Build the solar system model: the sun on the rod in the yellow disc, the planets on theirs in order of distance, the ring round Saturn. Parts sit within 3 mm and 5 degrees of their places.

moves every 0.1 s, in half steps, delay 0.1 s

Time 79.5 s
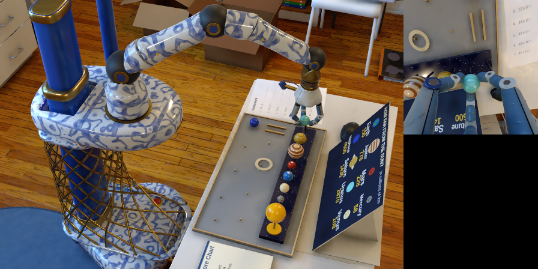C544 R575817588499600500587501550028t500479647i519511646m481511646e495720597

R496512502
R494510501
R494510501
R496510500
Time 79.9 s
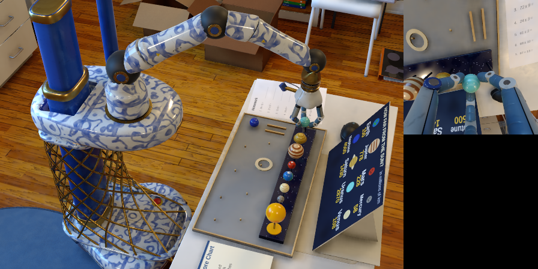C544 R576819588499600500587501550028t500479647i519511646m481511646e495721597

R496512500
R494512501
R496514500i487490494m512493495
R496510500
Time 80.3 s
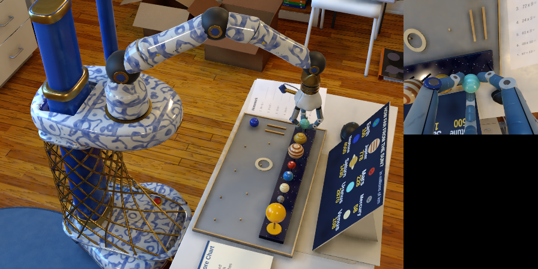C544 R576821588499600500587501550028t500479647i519511646m480511646e496722597

R494508501
R494510501
R496512500
R496510500
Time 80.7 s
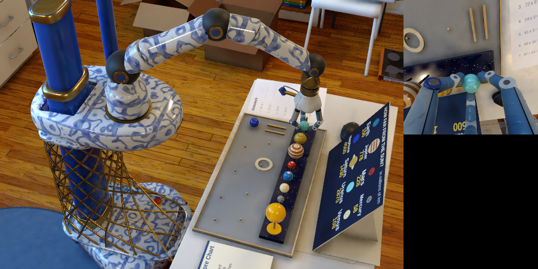C544 R576823588499600500587501550028t500479647i520511647m481511646e497723597

hold
Rt500513495i485490492m512492494
Rt500514494i483489491m514491493
Rt500516493i481488490m516489492
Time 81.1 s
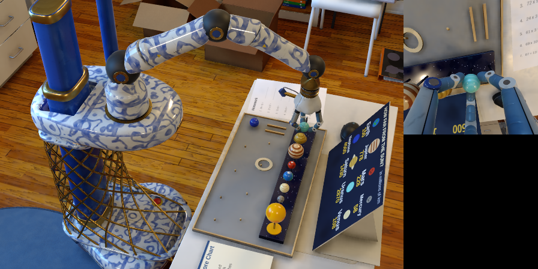C544 R576824588499600500587501550028t500479647i520511647m481511646e497724597

Rt500512495i485491493m513492494
Rt500504498i495497498m504497498
Rt500499500i501500500m499500500
R494500501t500499500i501500500m499501500
R494496501t500498500i501501500m499501500
R496488500t500498500i502501500m498501500
R495476503t500494500i505503500m495503500
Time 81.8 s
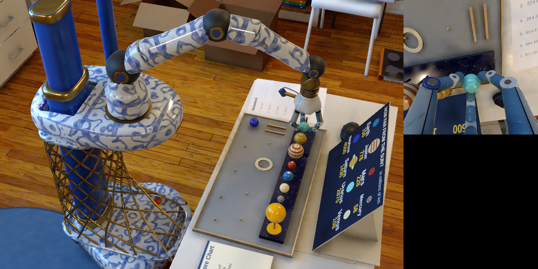C544 R576823588499600500587501550033t500476647i522512647m479512646e496723597

R486460508t500494500m495503500
R472452515
R446468531499502498500
R425490547500504500500
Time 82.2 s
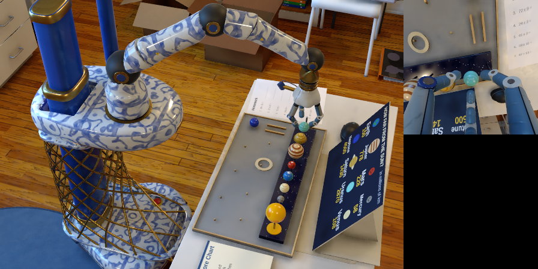C544 R573816589500600500587500550044t500470647i526514647m475515646e493718597

R416510555500504500500
R415524553500504500500
R415532553501506502500e498498526
R415534553501506502500
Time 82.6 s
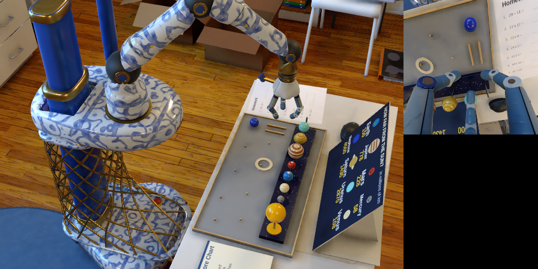C544 R555818601501600500588499547045t500470647i527515647m474515646e482704605

R422536549
R432538542498504501500
R449538532499504503500
R462538523501504502500
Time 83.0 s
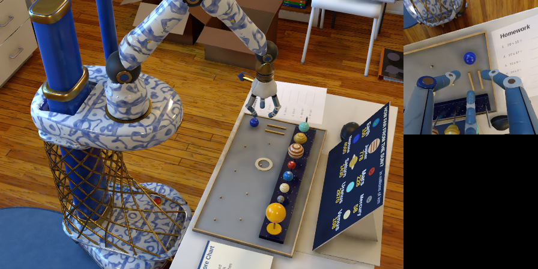C544 R541825610501600500590499544045t500470647i527515647m474515646e478701609

R477532512
R489522506
R496512502
hold
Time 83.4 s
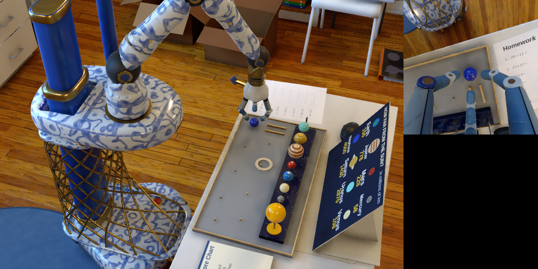C544 R536832613500600500591500542045t500470647i527515647m474515646e480703611

hold
hold
R498508501
R498518501
R497528499
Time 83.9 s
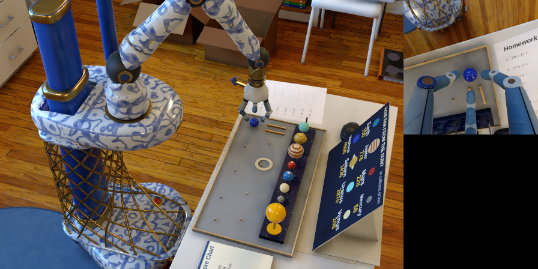C544 R536833613500600500591500543045t500470647i527515647m474515646e481704611

R496534500
R496528502
R498518501
R496510500
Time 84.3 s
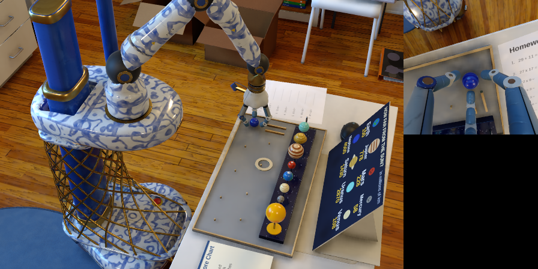C544 R536839613500600500590500543045t500470647i527515647m474515646e484707611

hold
hold
hold
Rt500506500i494497500m504498501
hold
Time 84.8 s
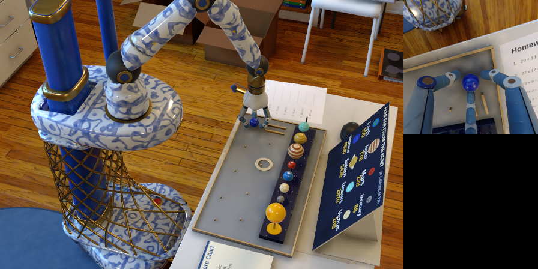C544 R536840612500600500590500543045t500470647i527515647m474515646e484707611

Rt500506500i494497500m504497500
Rt500506500i494497500m505497500
Rt500506500i494497500m505497500
Rt500501499i498499499m505497499
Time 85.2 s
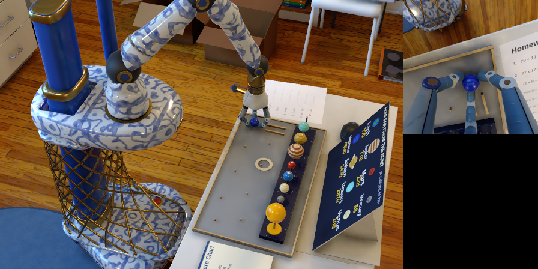C544 R536840612500600500590500543030t500478647i520511648m479512647e484707611

Rt500504498i494497497m505497498
Rt500511495i487492493m512493494
Rt500513495i484491492m514492493
hold
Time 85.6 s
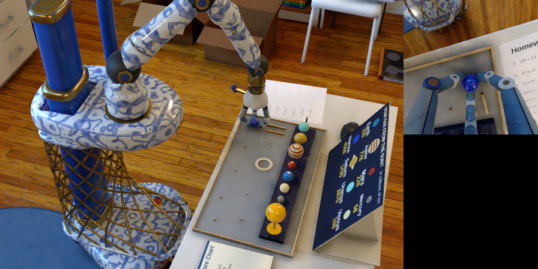C544 R536840612500600500590500543028t500478647i519511647m480511647e484707611

R498494501
R498486501i486491493
R506474499
R518464495t500512495i485490493m515492493
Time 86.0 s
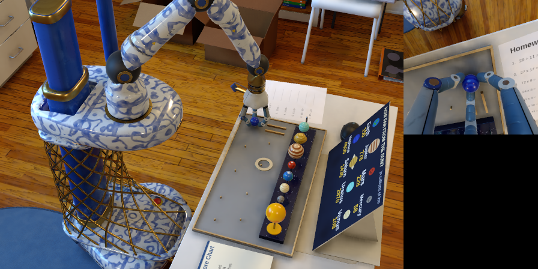C544 R536838612500600500590500543027t500479647i518511647m481511647e484706611

R537456489i486491493m514492493
R560454481
R574456478
R579458478
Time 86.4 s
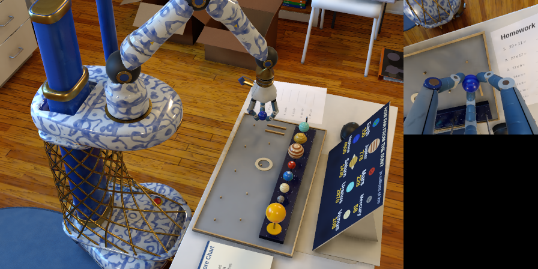C544 R547828609500600500591500542027t500479647i519510647m481511646e484706608

R581460477
R581462477
R576466477t500513494i484490491m515491492
R568470479t500515493i482489490m517490491
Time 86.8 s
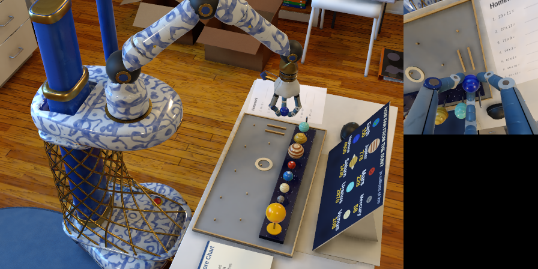C544 R563820605499600500590500543027t500479647i519510647m481511646e488711606

R556476481t500516493i480488489m519489490
R546484484
R531496490
R513508495t500514494i482489491m517490491
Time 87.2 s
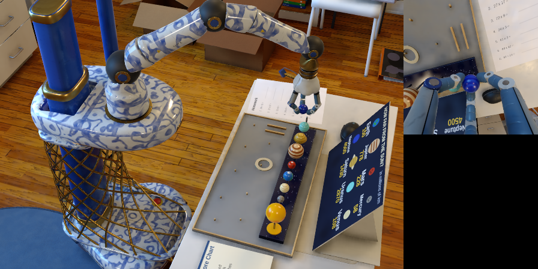C544 R578815600499600500590501543026t500479646i518510647m481511646e496722603

R502510499t500511495i486491493m513492493
hold
hold
Rm513492494
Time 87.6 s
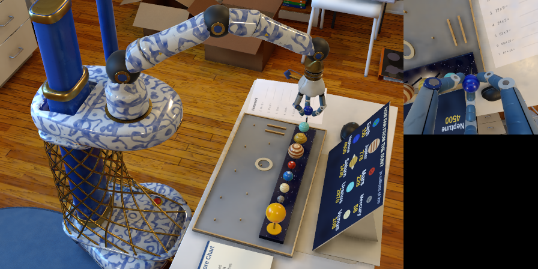C544 R580816600500600500590500543027t500479646i518510647m481511646e497724603

hold
hold
hold
R494502501
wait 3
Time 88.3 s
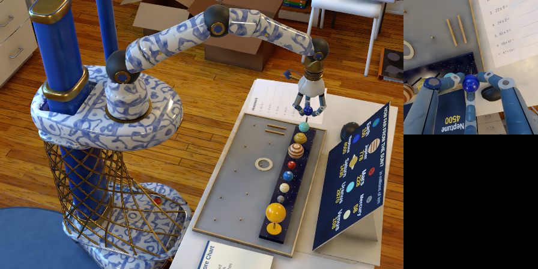C544 R580816600500600500590500543027t500479646i518510647m481511646e497724603

R494502501
R494508501
R494512501
R494512501
R494510501
